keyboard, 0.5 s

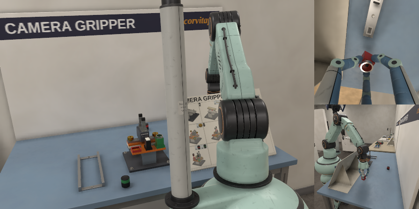R 261 506 1243, 0 100 0, -1 0 100, 26, tips 0 -19 145, 19 10 146, -20 11 146. Base. Camera 574, -1 30 95, 100 4 0

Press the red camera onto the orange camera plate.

> a19 r17 s3 e3 x15
